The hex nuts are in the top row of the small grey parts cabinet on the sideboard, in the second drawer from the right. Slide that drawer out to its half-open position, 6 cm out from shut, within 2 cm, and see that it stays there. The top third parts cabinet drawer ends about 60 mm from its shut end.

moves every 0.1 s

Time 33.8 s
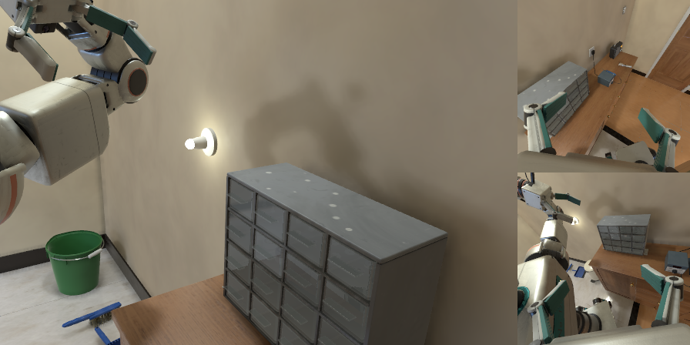C519 R435520303529555578592507461144e430547197 L451513390570560461446509417144e426528477

L500500500500500500492
L504505500500497501500
L511512500499493502484
L521522500499487504500
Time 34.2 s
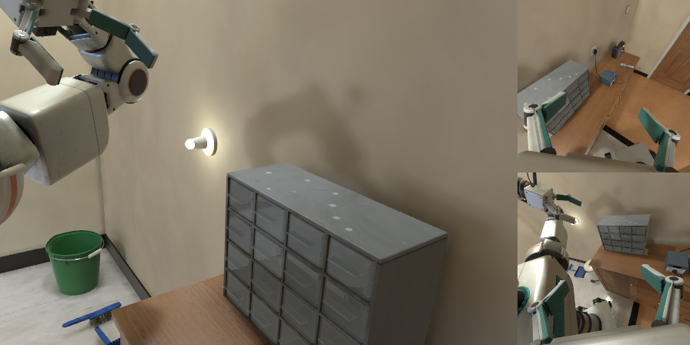C519 R435520303529555578592507461144e430547197 L452515390571560463449508414144e427528477

L530531500499482506475
L536537500499479507500
L539539499498477508470
L540540499498476508500
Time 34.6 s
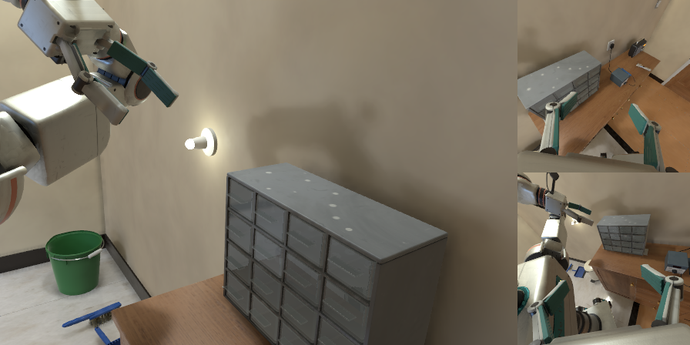C519 R435520303529555578592507461144e430547197 L464527390572566479470503405111e431527475

L540541499498475508492
L541541498498475508500
L541540498498475508492
L541540498498476508500e521492479
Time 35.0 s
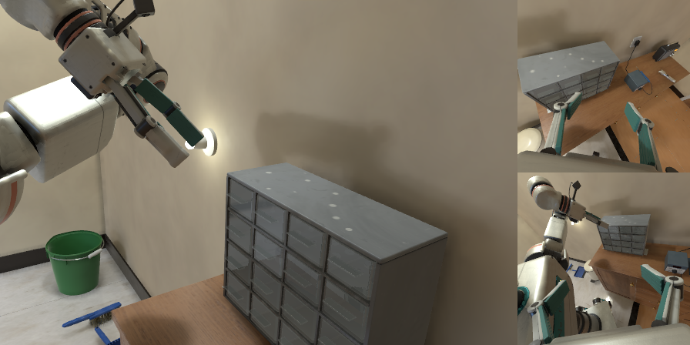C519 R435520303529555578592507461144e430546197 L477540389569572497497499400094e439526469

L540540498498476507492e518490480
L540540498498476507500e517489480
L540540499498476507492e517489479
L541540499498476508500e519489475
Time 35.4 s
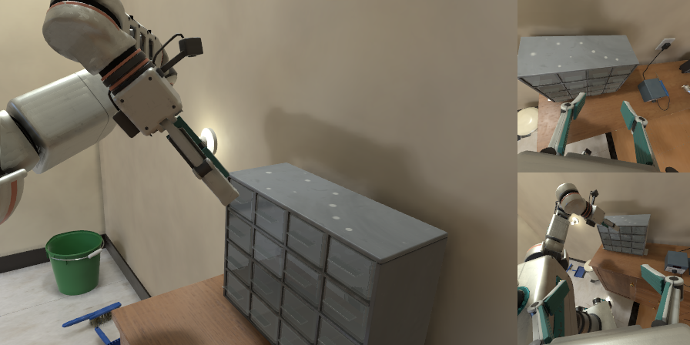C519 R435520303529555578592507461144e430546197 L490553389561578513524498403078e445523463

L540540500498476508500e520492475
L538538501498477507500e521497475
L535535503498479507500
L530529504499482506500
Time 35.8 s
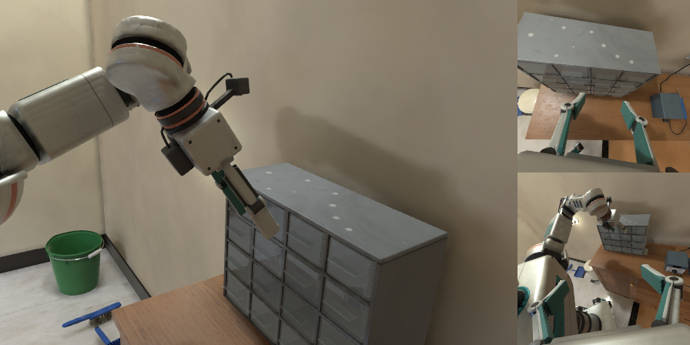C519 R435521303529555578592507461144e430547197 L502565389549584526548499412078e451521455

L523523504499485504500e512500485
L515516503499490502500e507498489
hold
hold
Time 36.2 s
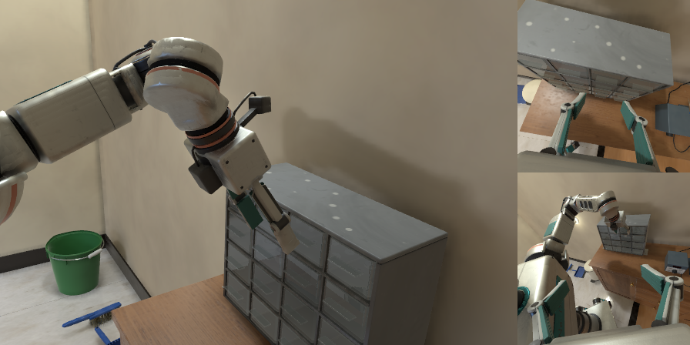C519 R435520303529555578592507461144e430547197 L507570390543585530558500418078e455521451

hold
hold
L500500500
L502501501
L507506505
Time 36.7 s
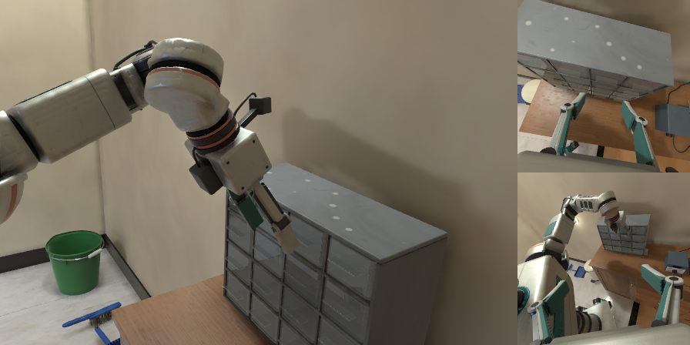C519 R435520303529555578592507461144e430547197 L507571390543585530558500418078e455522451

L513511509500500500497
L519515514
L522516516
L520514515500500500496
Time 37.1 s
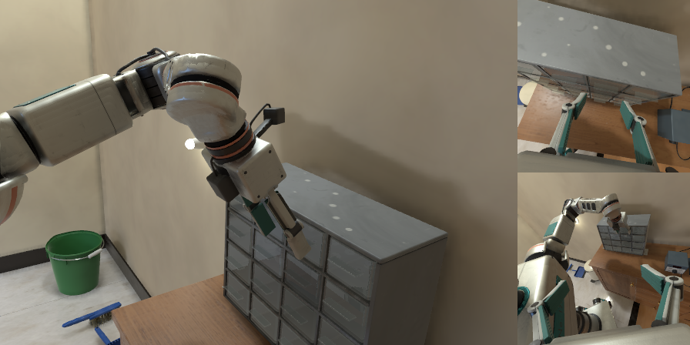C519 R435521303529555578592507461144e430547197 L513575395543585530558500418073e455525453

L516510512500500500495
L512507508
L508504505
L505502503
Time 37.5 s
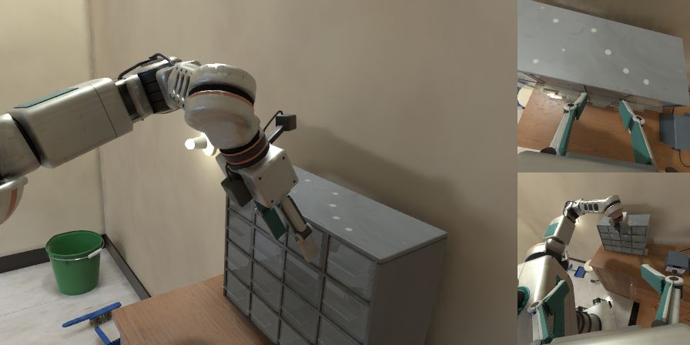C519 R435520303529555578592507461144e430547197 L517578397543585530558500418070e455527454

hold
hold
L500500500500500500480
hold
hold
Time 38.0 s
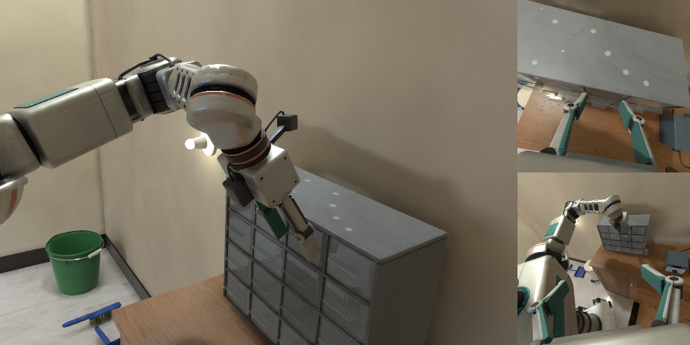C519 R435520303529555578592507461144e430547197 L517578398543585530558500418069e455528455

hold
hold
hold
L500500500500500500493
